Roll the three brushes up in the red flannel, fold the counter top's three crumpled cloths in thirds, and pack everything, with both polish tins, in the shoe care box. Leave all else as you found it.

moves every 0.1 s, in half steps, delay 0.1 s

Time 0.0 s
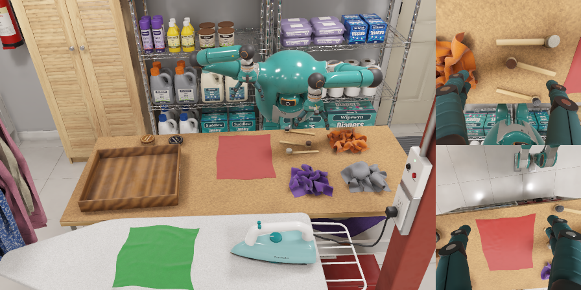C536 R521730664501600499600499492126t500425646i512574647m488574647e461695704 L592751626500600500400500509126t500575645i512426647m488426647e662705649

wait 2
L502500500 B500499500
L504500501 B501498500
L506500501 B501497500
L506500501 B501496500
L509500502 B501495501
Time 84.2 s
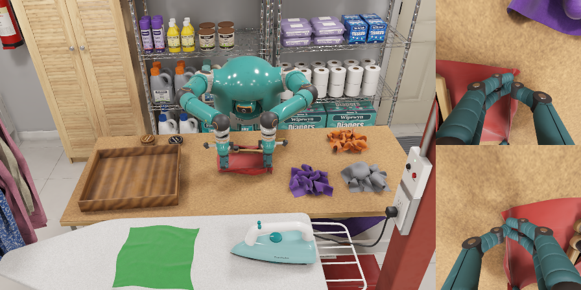C536 R489771580500600500507500600000t500496643i512504645m488505645e446715641 L535771579500600500495500400000t500500642i512501644m488499644e586715634

R500518508 L502518508
hold
hold
L502502500
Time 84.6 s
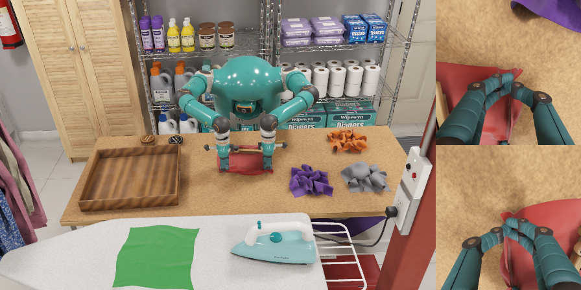C536 R489773581500600500507500600000t500496643i512504645m488505645e444715641 L535773580500600500495500400000t500500642i512501644m488499644e588715634

hold
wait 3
R500504500 L500504500
R500508500i500487494 L500508500
R500508498t500510494i500492496m500491495 L501508496t500492495i500506496m500508496
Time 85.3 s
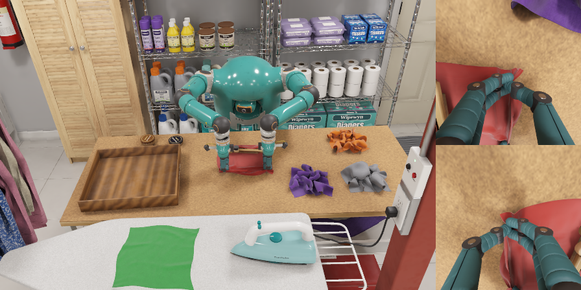C536 R489774581500600500507500600000t500496643i512504645m488505645e444716641 L535773580500600500495500400000t500500642i512501644m488499644e588715634

R499506494t500499500i500501500m500501499 L501506494t500502501i500497500m500499500
R498506492t500490503i500509502m500508502 L502508491t500514503i500486502m500488502
R500504492t500489503i500509502m500508502 L500506492t500512504i500489503m500491502
R500504492t500485503i500513502m500512502 L500506492t500521504i500482503m500483502
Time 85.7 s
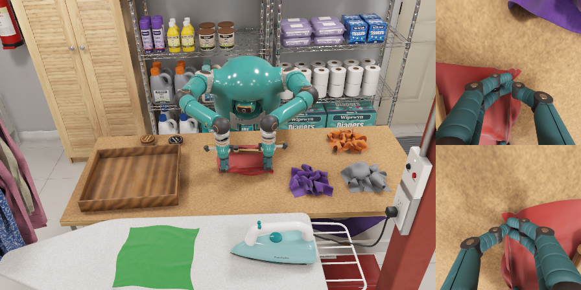C536 R489774579500600500507500600002t500489645i512508645m488509646e445716641 L536774579500600500495500400000t500507643i512493645m488492645e587716633

R501504494t500493501 L498502492t500514503i500491502m500490502
R501506494t500494500i500515502m500514501 L499500494t500511501i500489501m500488501
R501506494i500514502m500512501 L499500494t500503500i500492501
R501506494t500496500i500515502m500514501 L498502492t500503499i500489500m500489500
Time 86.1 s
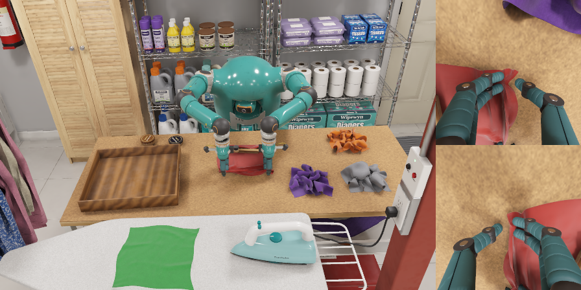C536 R489774578500600500507500600023t500480645i512519646m488522647e447717640 L536774577500600500495500400023t500521646i512481647m488480647e585717633

R501506494t500496500i500515501m500511500 L498502492i500490500m500491500
R501506494t500495500i500514501m500509500 L499502494t500504500i500489500m500490500
R501506496t500494500i500514500m500508499 L499500494t500505500i500489500m500490500
R501504494m500506500 L499500494t500505500i500491500m500491500
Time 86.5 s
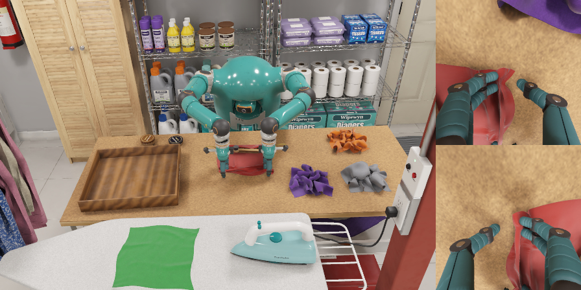C536 R488774576500600500507500600039t500475645i512531646m488532646e449717640 L535774576500600500495500400038t500525645i512470646m488470646e583717633

R501504494t500493500i500510500m500506500 L499500494t500506500i500491500m500491500
R501504494t500493500 L500500492m500499500
R500502492t500492500i500501500m500502500 L500498492i500497500m500502500
R501492494i500494501m500500501 L499490496i500503500m500505500
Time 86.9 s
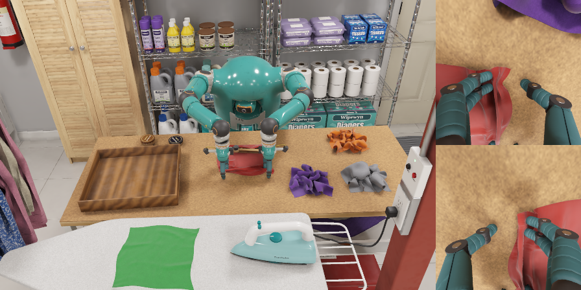C536 R488774575500600500507500600051t500469645i512538646m488536646e450718640 L535774574500600500495500400047t500530645i512464646m488467646e582718633

R502478498t500496501i500491501m500497501 L500478498i500506500
R502470500t500500501m500495500 L500470500i500506500m500503500
R501470504t500503501i500497500m500497500 L500470502t500496500i500503500m500503500
R500472508t500512500i500491500m500489500 L501474506t500488500i500509500m500511500
